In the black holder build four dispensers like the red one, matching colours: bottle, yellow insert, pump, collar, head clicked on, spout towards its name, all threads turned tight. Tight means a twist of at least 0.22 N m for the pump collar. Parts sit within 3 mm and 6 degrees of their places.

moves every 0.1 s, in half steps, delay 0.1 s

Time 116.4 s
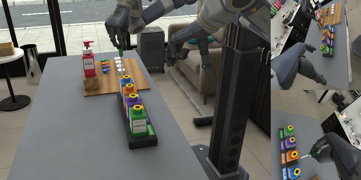C528 R482576493500600501451501413000t515539624i524552625m506556625r490543556l478542551e494575578 L533567412500600500570500429096t515512623i523394624m506394625r490460566l479461560e607556418

R535504404498484500500
R535502404498486502500
R533504403500488502500
R530504405500490500500
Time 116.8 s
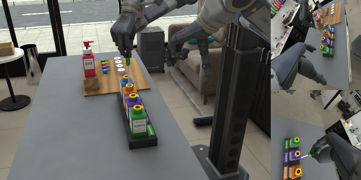C528 R490577471500600501462501408000t515539624i524552625m506556625r490543556l478542551e496569563 L533567412500600500570500429096t515512623i523394624m506394625r490460566l479461560e607556418

R528506413498492500500
R523506427
R517506445498498502500
R512506459i499499499m500492496e517480469
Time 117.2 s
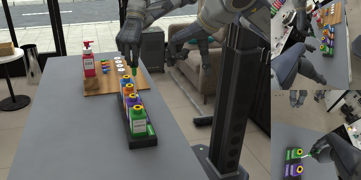C528 R495579452500600501466501406000t515539624i524552625m506556625r490543556l478542551e503563548 L533567412500600500570500429096t515512623i523394624m506394625r490460566l479461560e607556418

R509506474
R505502486498500500500
R502500496
R502500500
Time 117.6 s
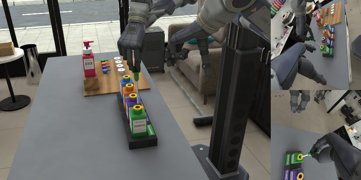C528 R497580447500600500467500406000t515539624i523552625m506556625r490543556l478542551e505561543 L533567412500600500570500429096t515512623i523394624m506394625r490460566l479461560e607556418

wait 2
R502498504
hold
R502498506
R502496506
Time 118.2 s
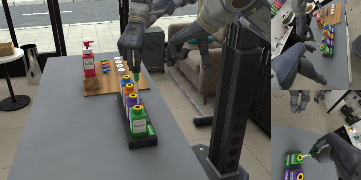C528 R497580446500600500467500406000t515539624i523552625m506556625r490543556l478542551e506561543 L533567412500600500570500429096t515512623i523394624m506394625r490460566l479461560e607556418

hold
hold
hold
R502506502500500502500
R504514502t498510497
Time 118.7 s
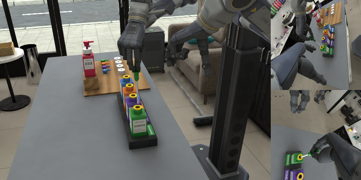C528 R497580447500600500467500406000t515539624i523552625m506556625r490543556l478542551e505561543 L533567412500600500570500429096t515512623i523394624m506394625r490460566l479461560e607556418

R504520502498500502500
R502526504498500502500
R500540504
R502554502
